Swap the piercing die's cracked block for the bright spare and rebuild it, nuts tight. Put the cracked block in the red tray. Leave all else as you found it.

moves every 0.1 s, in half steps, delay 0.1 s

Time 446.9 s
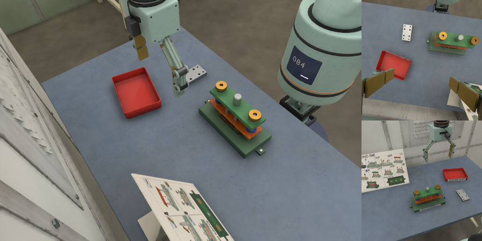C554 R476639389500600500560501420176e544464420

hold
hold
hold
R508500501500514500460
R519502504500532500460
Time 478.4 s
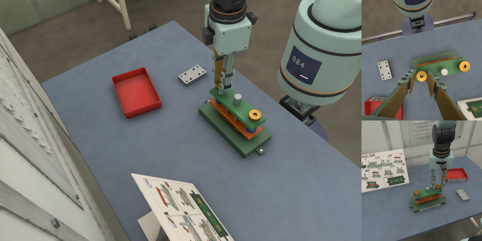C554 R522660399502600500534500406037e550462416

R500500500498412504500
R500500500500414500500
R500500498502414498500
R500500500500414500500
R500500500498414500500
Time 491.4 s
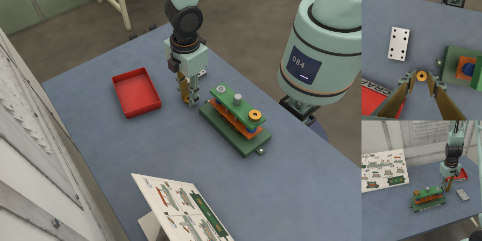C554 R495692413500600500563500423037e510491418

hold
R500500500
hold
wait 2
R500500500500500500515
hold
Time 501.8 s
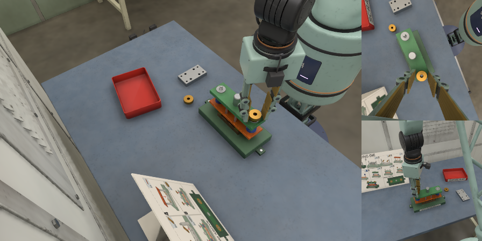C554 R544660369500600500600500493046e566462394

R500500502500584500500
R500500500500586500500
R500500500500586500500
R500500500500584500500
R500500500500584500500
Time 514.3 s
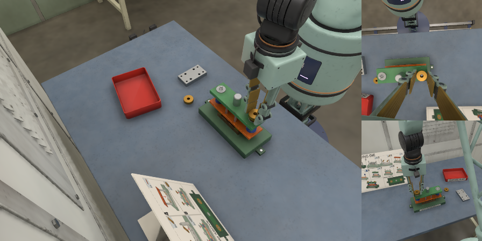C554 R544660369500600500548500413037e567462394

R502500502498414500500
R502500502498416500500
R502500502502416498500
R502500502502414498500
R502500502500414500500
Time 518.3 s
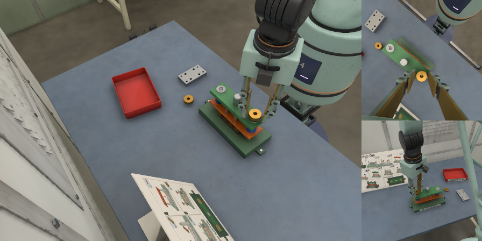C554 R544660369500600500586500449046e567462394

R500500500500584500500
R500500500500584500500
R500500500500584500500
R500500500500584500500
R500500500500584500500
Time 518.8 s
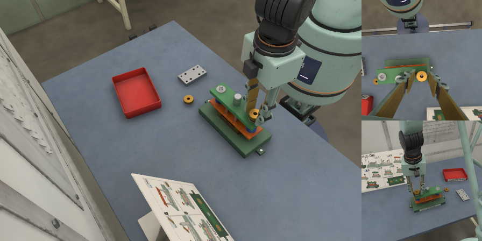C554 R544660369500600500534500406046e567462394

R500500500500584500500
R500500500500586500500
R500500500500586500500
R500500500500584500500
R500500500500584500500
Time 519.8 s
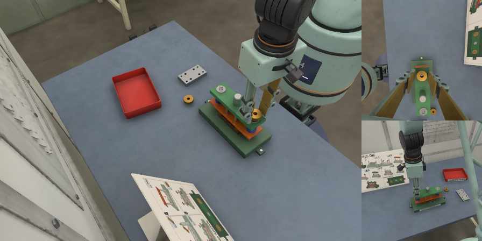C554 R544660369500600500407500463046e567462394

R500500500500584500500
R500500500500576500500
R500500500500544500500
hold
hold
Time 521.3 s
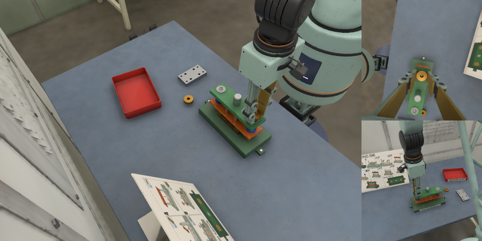C554 R544660369500600500427500431036e567462394

R502500500500416500500
R502500500500416498500
R502500500500416498500
R502500502500414500500
R502500502500414500500
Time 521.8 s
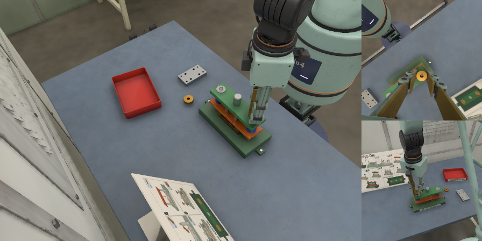C554 R544660369500600500503500400036e567462394

R502500502500414500500
R502500500500416498500
R502500502500416500500
R502500502500416500500
R500500502500416498500
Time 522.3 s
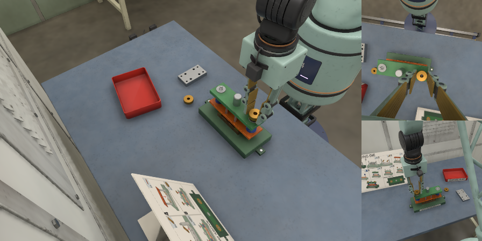C554 R544660369499600500566500425036e567462394

R502500502502414498500
R502500502500414500500
R502500502500416500500
R502500502500416500500
R500500502500414500500
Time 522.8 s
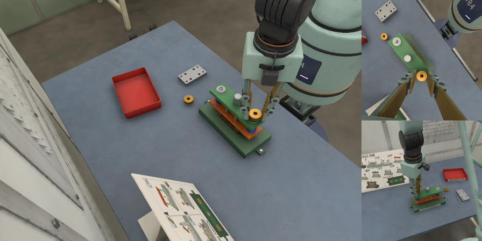C554 R544659369500600500600500500036e567462394

R500500502500416500500
R500500502500416500500
R500500502500416500500
R500500502500414500500
R500500502500416500500
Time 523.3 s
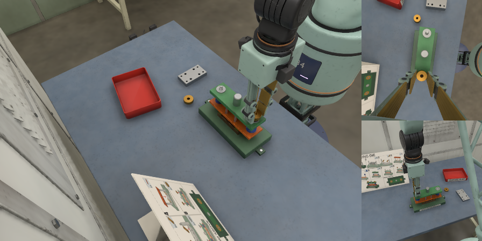C554 R544659369501600499572500570036e566462395

R500500502502416502500
R500500502500416500500
R502500500500414500500
R500500502500414498500
R500500502500416500500
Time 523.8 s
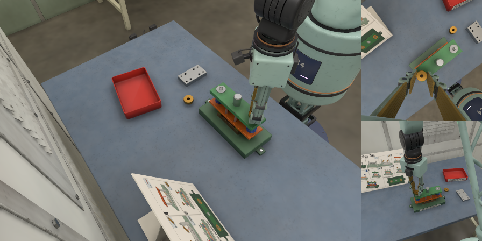C554 R544659369501600500502500600036e567462395

R500500502500426500500
R500500500500456500500
hold
hold
R500500502500504500510
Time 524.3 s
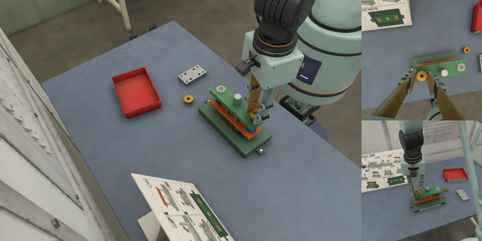C554 R544659369501600500468500595036e567462395

R500500502500512500509
R500500500500540500500
R500500500500568500500
R500500500500584500500
R500500500500586500500
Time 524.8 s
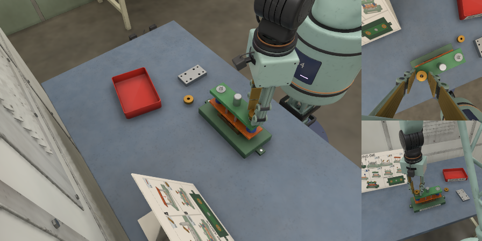C554 R544659369501600500509500600046e567462395

R500500500500586500500
R500500500502584500500
R500500500502584500500
R500500500500584500500
R500500500500586500500
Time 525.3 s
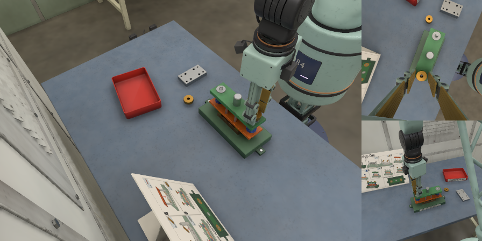C554 R544659369501600500576499565046e567462395

R500498500500586500500
R500500498500584500500
R502500500500584500500
R500500500502584500500
R500500500502584500500
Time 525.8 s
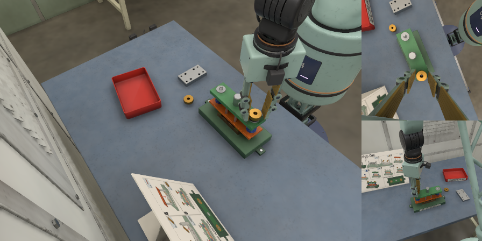C554 R544659369501600500600499501046e567462395

R500500500500584500500
R500500500500586500500
R500500500500586500500
R500500500500584500500
R500500502500584500500
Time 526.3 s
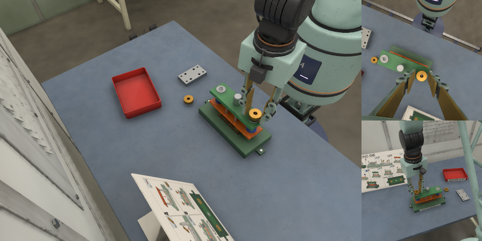C554 R544659369501600500567500426046e567462395

R500500500500584500500
R500500500502584500500
R500500500502584500500
R500500500500584500500
R500500500500586500500
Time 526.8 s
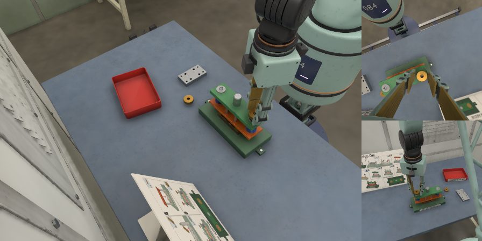C554 R544659369500600500504500400046e567462395

R500500500500586500500
R500500500500584500500
R500500500500584500500
R500500500500584500500
R500500500500584500500
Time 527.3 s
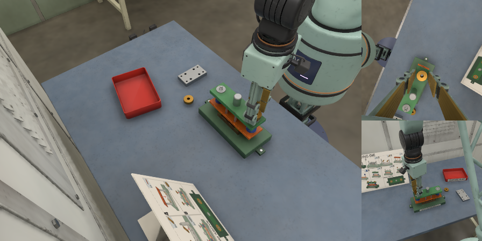C554 R544659369501600500428500431046e567462395

R500500500500584500500
R500500500500586500500
R500500500500586500500
R500500500502584500500
R500500500502574500500
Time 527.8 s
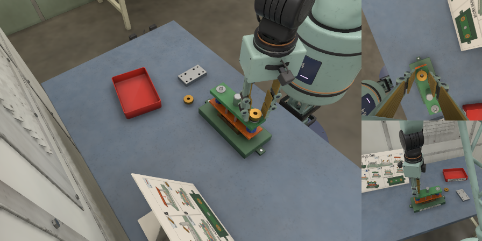C554 R544659369501600500400501501046e567462395

R500500500500542500500
R500500500500514500500
hold
hold
R500500500500496500478
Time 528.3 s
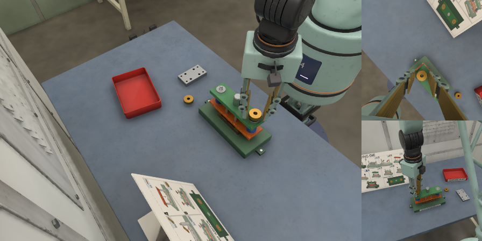C554 R544659369501600500402501520046e567462395

R500500500500488500500
R500500500500462500500
R500500500500432500500
R502500500498416500500
R502500500498414500500
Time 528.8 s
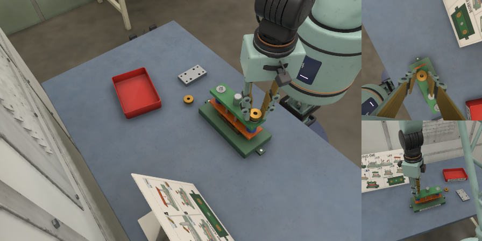C554 R544659369500600500401500486037e567462395

R500500500500414500500
R500500500500414500500
R502500500500412500500
R502500500498414498500
R502500500500414500500
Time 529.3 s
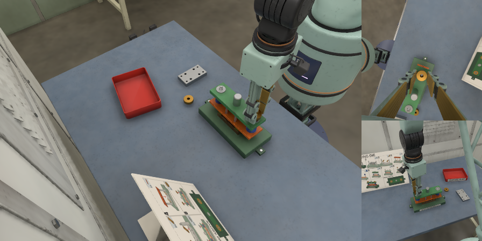C554 R544659369501600500446500416037e567462395

R502500502500414502500
R502500500500412500500
R502500500500412498500
R502500500500414498500
R502500502500414500500
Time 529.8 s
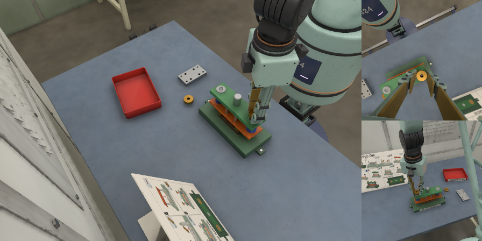C554 R544659369501600500520500402037e567462395

R502500502500412500500
R502500502500414500500
R502500502500414500500
R502500502500412500500
R502500502502412498500
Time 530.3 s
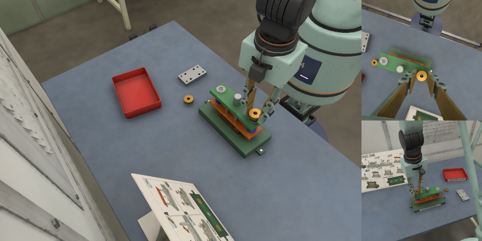C554 R544659369500600500583500445037e567461395

R502500502502414498500
R502500502500414500500
R502500502498412500500
R500500502500412498500
R500500502502414500500
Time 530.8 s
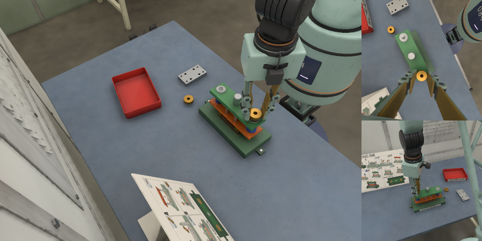C554 R544659369501600499598500519037e567461395

R500500502502414500500
R502500502500412500500
R502500502498412498500
R500500502502414502500
R500500502502412502500
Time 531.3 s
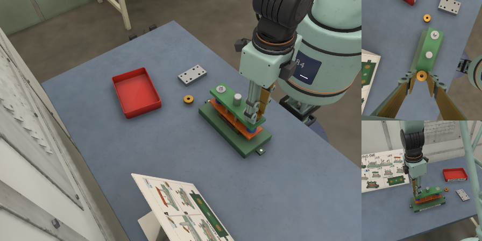C554 R544659369501600500563500578037e566461395

R500500500500412498500
R502500500498412496500
R500500502500414500500
R500498502500424504500
R500494500500442502500
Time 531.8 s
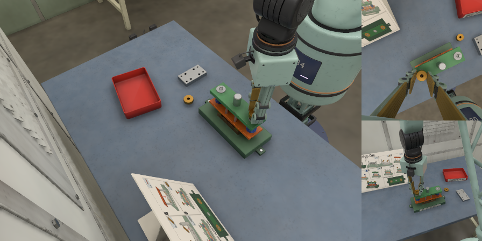C554 R544659369501600500484500599037e567461395

R500494500500466500500
R500496500500486500500
hold
hold
R500486500
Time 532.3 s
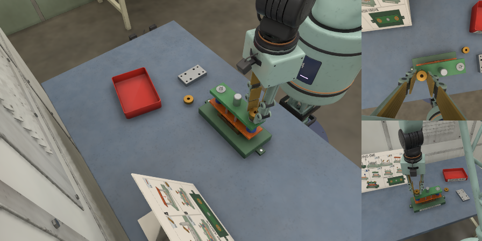C554 R544658369500600500468500595036e568461395

R500472498
R505460493500504500500
R510464481500512500500
R520490464500522498500
R531518446500530498500
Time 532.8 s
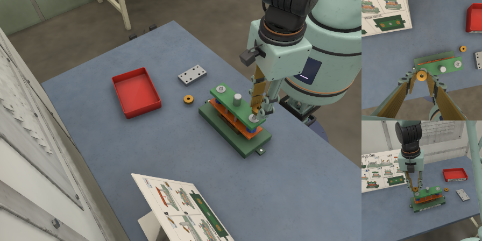C554 R546651367500600500474500597036e573457400

R535546436500534500500
R539556434500538500500
R541564433498538500500
R539568434496538498500
R540578437496536498500
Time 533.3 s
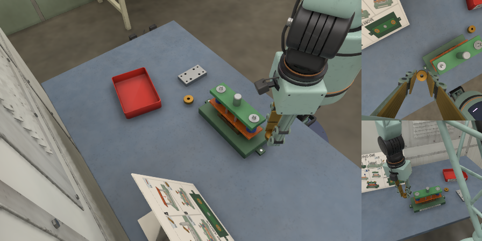C554 R555664351500600502506498600036e575465382

R534584444496532498500
R525590455496526498500
R517584470496518498500
R508570485
R503552494496504500500
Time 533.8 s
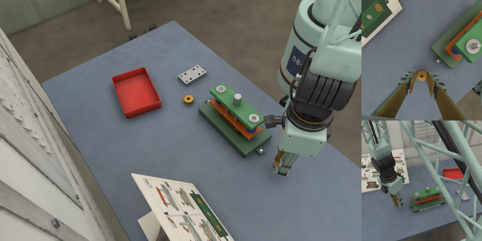C554 R562687339501600502529498596036e571486355

R500532500
R500518500
R500508500
hold
hold
R500500500
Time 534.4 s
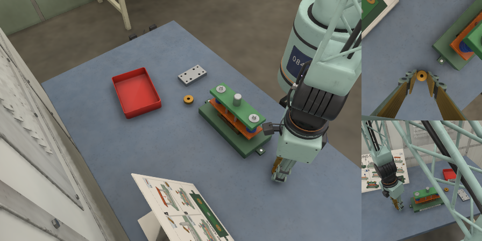C554 R562692339500600500531500595036e569490352

hold
hold
hold
R500500500500500500515
hold
hold
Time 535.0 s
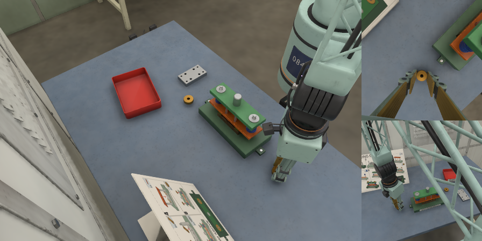C554 R562692339500600500530500595039e569490352

hold
R500496500
R500484500
R500464500
R500436500
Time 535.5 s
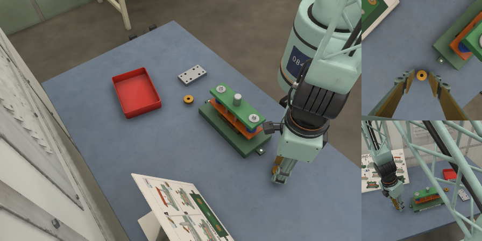C554 R562690339500600500530500595052e569489353

R497412506
R488400517500504500500
R476402535502510498493
R462418556502518498500
R451434574502522500500
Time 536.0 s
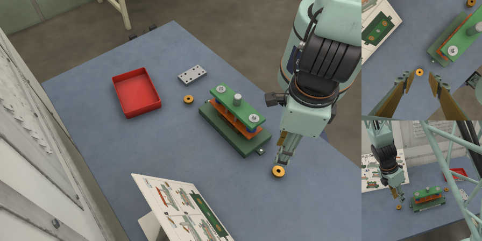C554 R559667343500600499535501594052e576471371

R445448584502524500500
R441458589504526500500
R439464591504528500500
R437468591504528502500
R439468593504526502500
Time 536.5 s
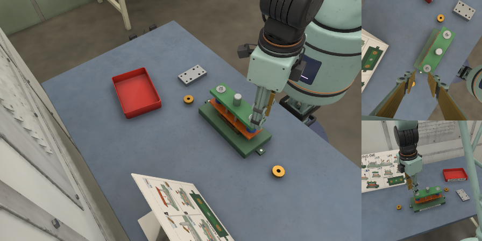C554 R543654367501600498557501582045e570458399

R440470595506526501500
R437470593506528501500
R439480593506528501500
R439496591506528501500
R448520580506524503500
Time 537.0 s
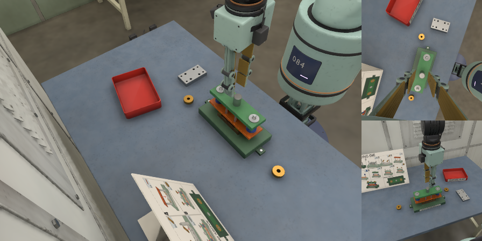C554 R527648391502600498575500566045e564454418

R462548558506516503500
R479566534504510504500
R492564515
R499550506
R500530500
